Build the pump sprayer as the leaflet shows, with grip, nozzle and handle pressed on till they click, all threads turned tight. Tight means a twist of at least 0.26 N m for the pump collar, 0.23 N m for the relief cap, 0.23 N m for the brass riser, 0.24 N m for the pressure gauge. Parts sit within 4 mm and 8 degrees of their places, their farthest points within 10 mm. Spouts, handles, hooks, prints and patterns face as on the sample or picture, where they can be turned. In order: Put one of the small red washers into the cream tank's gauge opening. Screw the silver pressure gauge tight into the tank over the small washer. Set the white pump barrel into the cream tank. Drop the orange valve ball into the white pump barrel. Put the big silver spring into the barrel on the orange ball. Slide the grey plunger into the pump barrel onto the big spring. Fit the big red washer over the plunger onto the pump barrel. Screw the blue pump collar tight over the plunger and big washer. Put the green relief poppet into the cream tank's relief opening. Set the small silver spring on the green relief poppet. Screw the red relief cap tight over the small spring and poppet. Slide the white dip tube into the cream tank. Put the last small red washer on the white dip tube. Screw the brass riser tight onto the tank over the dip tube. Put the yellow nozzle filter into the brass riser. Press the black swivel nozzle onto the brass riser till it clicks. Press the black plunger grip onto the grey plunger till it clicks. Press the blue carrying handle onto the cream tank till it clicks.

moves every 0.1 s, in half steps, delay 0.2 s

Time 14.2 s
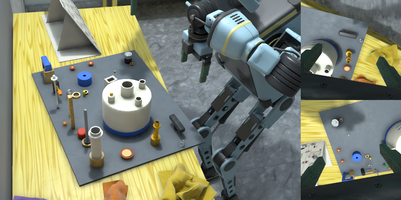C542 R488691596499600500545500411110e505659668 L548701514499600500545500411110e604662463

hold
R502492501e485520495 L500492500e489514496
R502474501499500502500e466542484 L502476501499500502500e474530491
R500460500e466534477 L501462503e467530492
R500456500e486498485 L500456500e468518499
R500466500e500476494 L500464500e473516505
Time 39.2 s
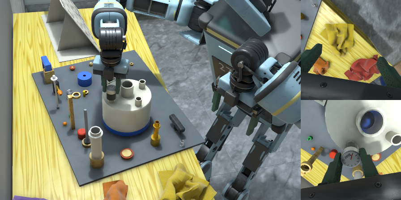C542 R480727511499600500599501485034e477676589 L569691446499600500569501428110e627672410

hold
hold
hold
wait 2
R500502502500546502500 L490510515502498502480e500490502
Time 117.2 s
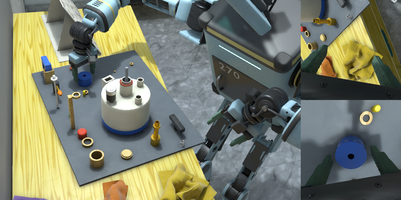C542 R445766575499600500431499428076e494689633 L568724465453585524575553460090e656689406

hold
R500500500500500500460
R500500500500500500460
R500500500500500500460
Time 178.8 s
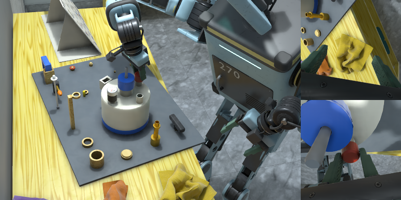C542 R504729538520597516440499580041e481671606 L578724456453585525574553459090e673688410

R500498500
R500482500
R500462500
R500448500500492500500
R498446500500480502500
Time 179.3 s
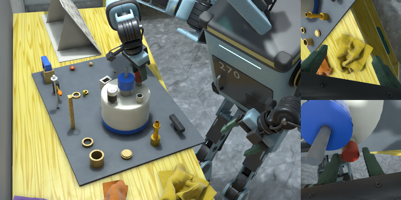C542 R504727538520597516440499580046e481670606 L578724456453585525574553459090e673688410

R496460502498454502500
R496482504496426502500e500486484
R496496504496414502500e500486484
R496498502496410504500
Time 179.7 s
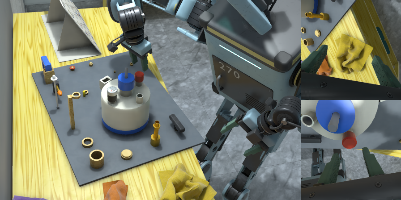C542 R504717538516597518427499568046e482667605 L578724456453585525574553459090e673688410

R496498500494410501500
R496500500494412499500
R496500500494412499500
R496500498494412497500e501506506
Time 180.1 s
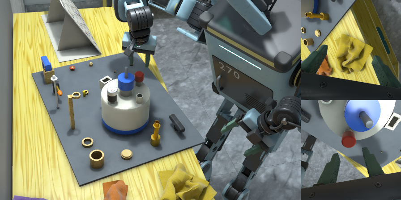C542 R503716538501598520400499508046e482665602 L578724456453585525574553459090e673688410

R498500496496410498500
R498502496496412498500
R498502498496412496500e504510521
R500500498497410494500
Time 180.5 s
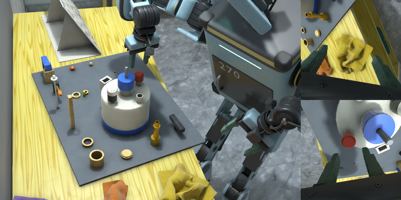C542 R502716538490599513417499444046e481667603 L578724456453585525574553459090e673688410

R502500498497410494500
R502502498499412494500
R500502498501412494500e504512519
R502502498501410494500
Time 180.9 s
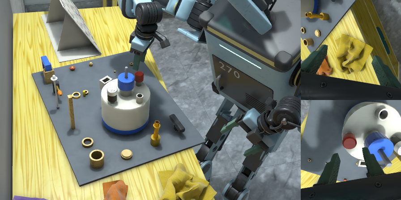C542 R502716537488599503471499404046e482670608 L578724456453585525574553459090e673688410

R502500498501410494500
R502500498502412496500e503504512
R502502498502410496500
R504502500504410496500
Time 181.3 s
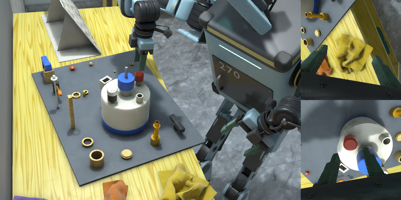C542 R502716537492600497537500407046e483673612 L578724456453585525574553459090e673688410

R502502502504410496500
R502504502504412496500
R502504500506416499500e497498494
R500508500506422501500
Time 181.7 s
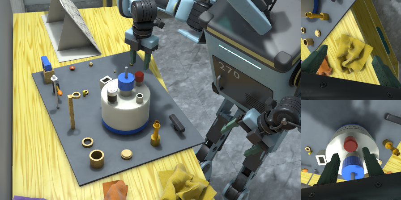C542 R503717537497600496588500452046e483675612 L578724456453585525574553459090e673688410

R500518500504446500500
R500528502502472500500
R500520502500490500500
hold
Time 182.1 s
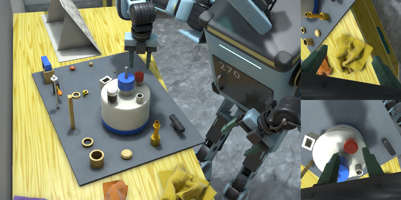C542 R503719537499600500600501504046e482675611 L578724456453585525574553459090e673688410

R502500500500500500500
hold
R500502500
R498514498
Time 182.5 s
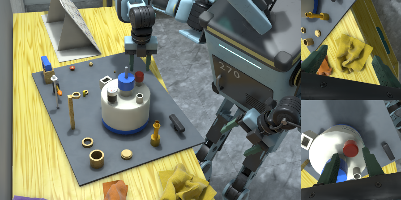C542 R503722537499600500600501509046e482677611 L578724456453585525574553459090e673688410

R498528498
R500532500
R500530500
R500518500
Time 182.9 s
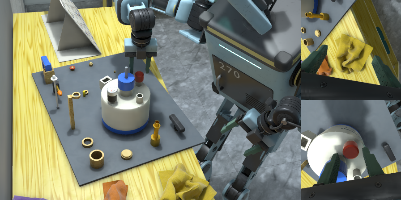C542 R503725537499600500600501509046e482678611 L578724456453585525574553459090e673688410

R500506500
hold
R500500500500500500460
R500500500500500500460
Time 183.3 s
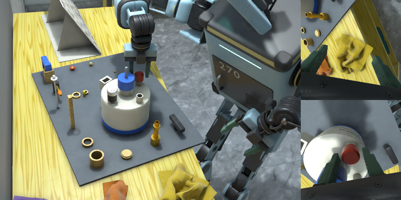C542 R503729537499600500600501509046e482679611 L578724456453585525574553459090e673688410

R500500500500500500460
R500500500500500500466
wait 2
R500502500500546500500 L483502508500502500500
R500504500500592500500e500496500 L462504520500506500500
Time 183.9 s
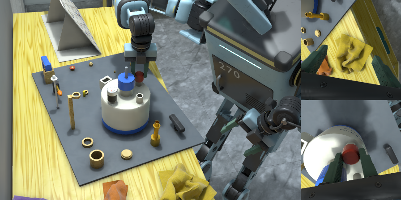C542 R503729537499600500600501509033e482679611 L578724456453585525574553459090e673688410

R498504500500608500500 L438508532500510500500
R498506500500608500500 L424510539500512500500
R498506500500608500500e502496500 L415510544500512500500e382504490
R498506500500608500500 L411510545500512500500e384502498
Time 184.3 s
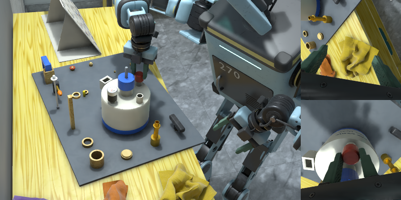C542 R503729537499600500590501456033e482679611 L570725460454585527572553456090e662689407

R498506500500610500500 L411510545500512502500e389504507
R498506500500610500500 L411512547500512502500e390508515
R498506500500608500500 L411510545500512500500e395506522
R498506500500608500500 L411508545500514500500e401506528
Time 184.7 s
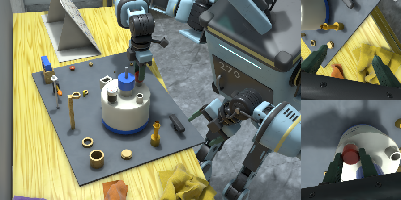C542 R503729537500600500529500404033e482678612 L551727470457585531568553449090e636690407

R498506500500610500500 L411510545500514502500e406506535
R498506500500610500500 L411512545500512502500e412508539
R498506500500610500500 L411510543500512502500e415508546
R498506500500610500500 L409510545500512500500e416508552
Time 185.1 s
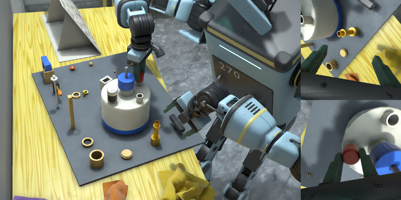C542 R503729537500600500449499414033e482678612 L531729480461585535562553442090e613691413

R498506500500610500500 L411514545500512500500e420508558
R498506500500608500500 L415520544500512502500e428512559
R498506500502608500500 L428532539500510502500e442518554
R498506500500610500500 L442544532500506500500e457524548
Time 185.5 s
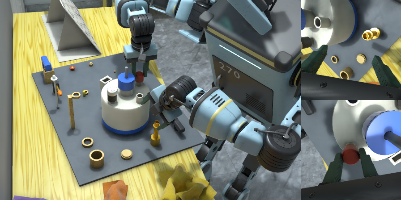C542 R503729537499600499402499480033e483677612 L512732491465585539557552436090e594693425

R498506500500610500500 L464542520e475522532
R498506500500608500500 L485536511500500502500e490518515
R498506500500610500500 L493526505
R498506500500610500500 L496518504
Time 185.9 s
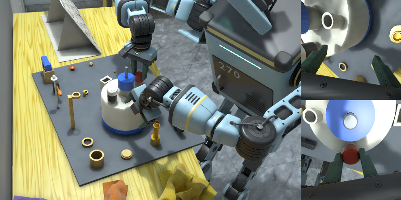C542 R503729537499600500418500558033e483676612 L499740498467585541553552434090e584697435

R498506500500610500500 L498514502
R498506500500610500500e500494500 Le500504500
R500504500500608500500
R500502500500608500500
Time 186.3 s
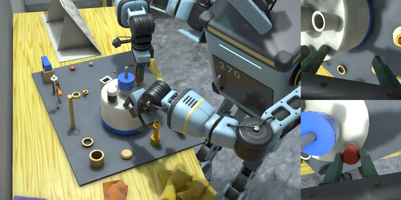C542 R503729537499600500488500599033e483676612 L499744499466585541553553434090e583700437

R500500500500610498500
R500500500500600500510e502492500
R500500500500562500507
hold
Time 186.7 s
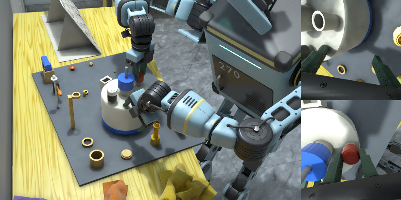C542 R503729537499600500565501576033e483676612 L499744499466585541553553434090e583700436

R500500500500504498500
R500500500500492500500
R500500500500454500500
R500500500500412500500
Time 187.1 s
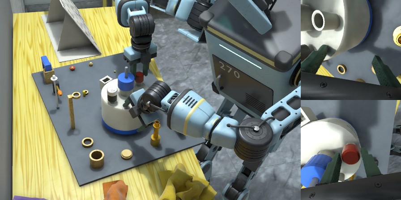C542 R503729537499600500583501555040e483674612 L498744499466585541553553434090e583700436

R500500500500394500500
R500500500500390500500e500502500
R500500500500390500500
R500500500500390500500
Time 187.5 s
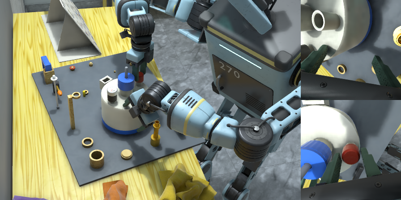C542 R503729537499600500542501591040e483676612 L498744499466585541553553434090e583700436

R498500500500390500500e502502500
R498500500500390500500
R500500500500388500500
R500500500500390500500e498502502
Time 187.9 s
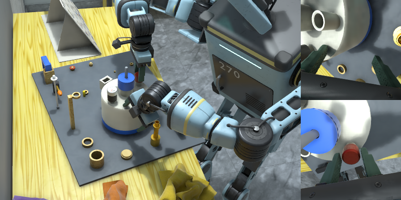C542 R503729537499600500461500592040e482676612 L499744499466585541553553434090e583700436

R500500500498390500500
R500500500498392500500e500500502
R500502500500390500500
R500500500500388500500
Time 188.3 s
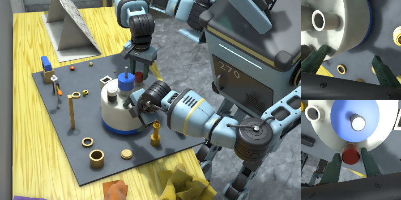C542 R503729537499600500405499533040e482677612 L498744499466585541553553434090e583700437

R500500500500388500500e498502500
R500500500500390500500
R500500500500392500500
R500500500500390500500e498496500
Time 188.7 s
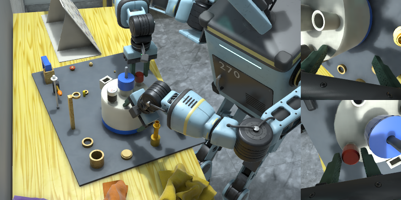C542 R503729537499600500413499451040e482677612 L498744499466585541553553434090e583700436

R500500500500390500500
R500500500500388500500
R500500500500390500500
R500500500500390500500e500498500
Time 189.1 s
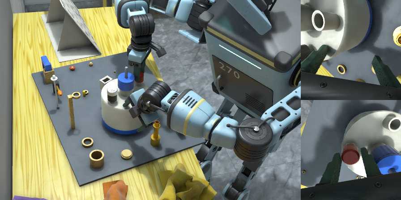C542 R503729537499600500477499403040e482678612 L499744499466585541553553434090e583700436

R500500500500392500500
R500500500500392500500
R500502502500390500500
R498500500500390500500
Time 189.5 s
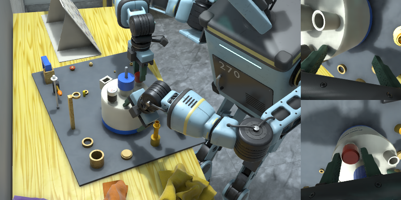C542 R503729537499600499557500418040e482678612 L498744499466585541553553434090e583700437

R500500500500390500500e500496498
R500500500500398500500
R500500500500436500500
hold
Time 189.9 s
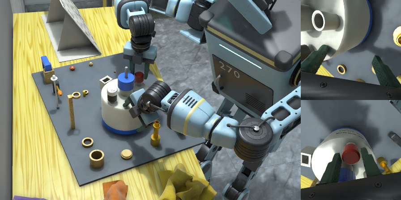C542 R503729537500600500599500487040e482679612 L498744499466585541553553434090e583700437

hold
R500498500500500500488
hold
hold
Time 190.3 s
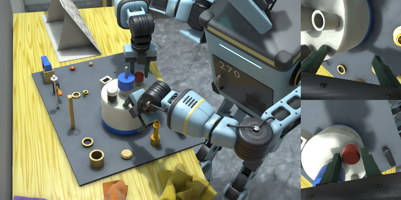C542 R503729537500600500599500515040e482679612 L498744499466585541553553434090e583700437

hold
R500500500500500500491
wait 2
R500502500500546500500 L498506502
R500504498500594500500 L498512502
R500506498500610500500e498496498
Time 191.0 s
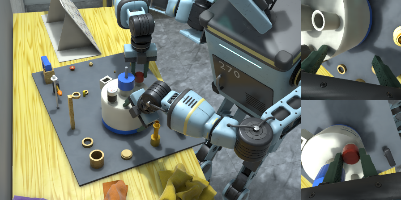C542 R503729537500600500599500511033e482679612 L498744499466585541553553434090e583700437

R500506498500610500500
R500506498500608500500
R498506498500610500500
R498506498500610500500e500494498
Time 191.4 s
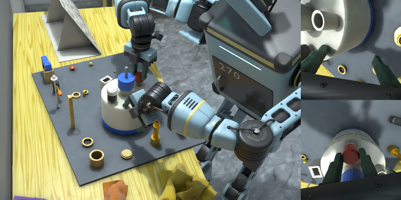C542 R503729537499600499576500435033e482679612 L498744499465584542552555435090e583702436

R498506498502610500500
R498506498502610500500
R498506498500610500500
R498506498500610500500e500496500
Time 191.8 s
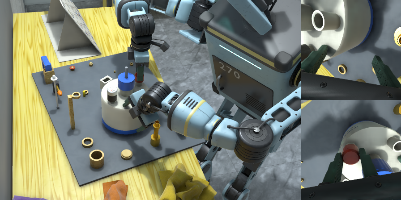C542 R503729537499600500502500400033e482678612 L498744499465584542552554434090e584701436

R498506498500610500500
R498506498500610500500
R498506498500610500500e498496500
R498506498500610500500
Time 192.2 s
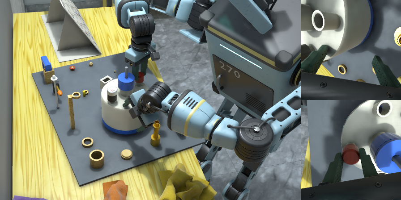C542 R503730537499600500427499431033e482678612 L498744499465584542552554434090e584701436

R498506498500608500500
R498506498500608500500
R498506500500610500500e498496500
R498506500500610500500
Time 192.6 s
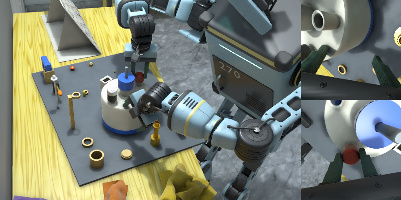C542 R503730537499600500400499507033e482677612 L498744499465584542552555435090e584701436

R498506500500610500500
R498506500500610500500e498498500
R498506500500612500500
R498506500500610500500e498496500
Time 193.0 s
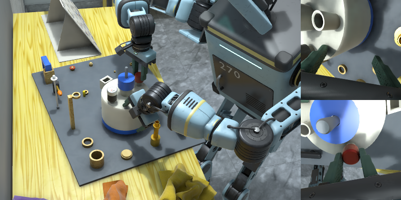C542 R503730537499600500438500579033e482677612 L498744499465584542552555434090e584701436

R498506500500610500500
R498504500500610500500
R498502500500610500500e502494500 Le496500502
R498500500500608500500
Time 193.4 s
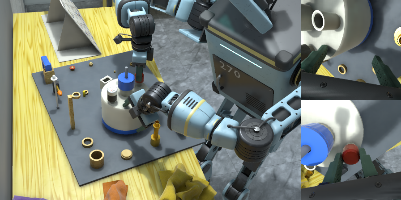C542 R503730537499600500518500598033e483676612 L498744499465584542552554434090e584701436

R498500500500602500510
R498500500500566500507
hold
R500500500
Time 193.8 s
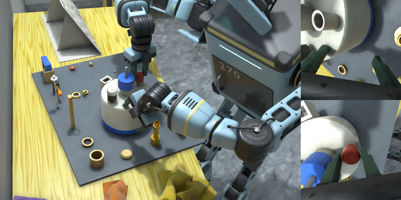C542 R503730537499600500581501559043e483676612 L498744499465584542552555434090e584701436

R500500500500492500500
R500500500500454500500e500498500
R498500500500412500500
R498502500500394500500
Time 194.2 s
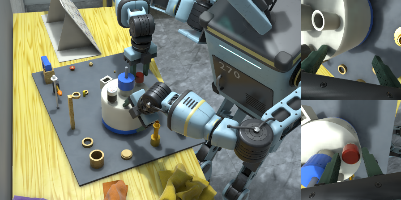C542 R503730537499600500579501561040e483676612 L498744499465584542552555434090e584701436

R498502500500390498500e502502500
R498500500500390500500
R500500500500390500500
R500502500500390500500e498502500
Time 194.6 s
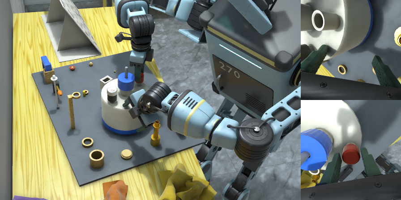C542 R503730537500600500512500599040e483676612 L498744499465584542552554434090e584700436

R498500500500390500500
R498500500500392500500
R500502500500392500500e502500502 Le494500503
R500502500498390498500
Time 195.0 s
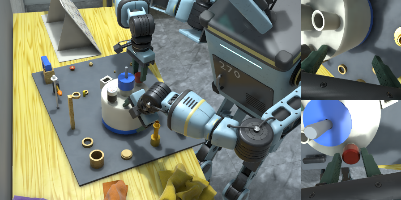C542 R503729537499600500434499575040e482677612 L498744499465584542552554434090e584700436

R498500500500388498500
R498500502500390500500
R498500500498390500500e500498502
R500500500500390500500
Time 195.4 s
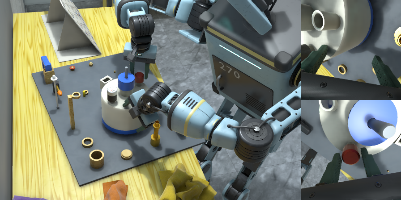C542 R503730537500600500400500501040e482677612 L498744499465584542552555434090e584700436

R500500500500390500500
R498502500500390500500
R498502500500392500500e498498502
R498500500500392500500
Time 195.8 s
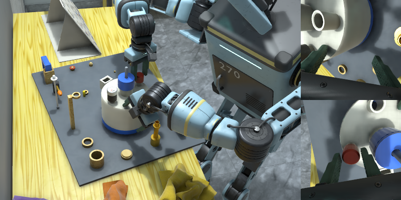C542 R503730537499600500432499427040e482678612 L498744499465584542552555434090e584700436

R500500500500390500500
R500500500500390498500
R498500500500390498500e500500500
R498502500500390500500
